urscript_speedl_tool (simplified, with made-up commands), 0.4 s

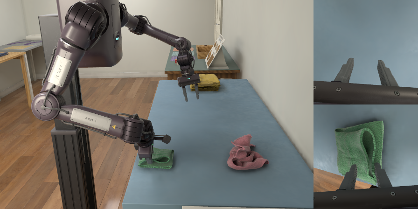R -50 621 1133, 11 84 53, -11 54 -83, 36. L 167 526 1575, 16 97 -19, -98 14 -10, 50. Base. Camera 1446, -1 33 94, 100 4 0

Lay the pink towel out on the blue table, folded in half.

right: speedl(in_tool([0.001, 0.043, -0.028, -0.20, 0.01, 0.00]), a=5)
right: rq_move(164)
left: speedl(in_tool([0.000, 0.000, 0.000, 0.00, 0.00, 0.00]), a=5)
left: rq_move(139)
set_base([0.000, 0.000, 0.000])
